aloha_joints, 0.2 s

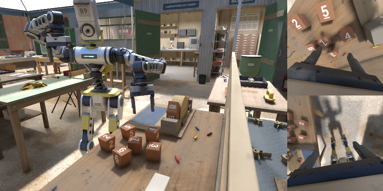R joints 124 8 -96 74 -57 98 -114, 427 8 409, 0 0 -100, 0 -100 0, 110. L joints 56 69 -50 90 -112 87 45, 485 461 179, 23 12 -97, -49 87 0, 82. Torso joints 461. Base. Camera 1284 630 507, -93 -20 -30, -20 98 -1
[0.983, 1.206, -0.878, 1.568, -1.956, 1.515, 0.778, 0.74, 2.166, 0.142, -1.684, 1.292, -0.998, 1.709, -1.984, 1.00, 0.461, 0.000, 0.000, 0.000]

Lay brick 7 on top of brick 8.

[0.948, 1.112, -0.904, 1.480, -2.030, 1.311, 0.551, 0.74, 2.165, 0.141, -1.684, 1.292, -0.998, 1.710, -1.984, 1.00, 0.461, 0.000, 0.000, 0.000]
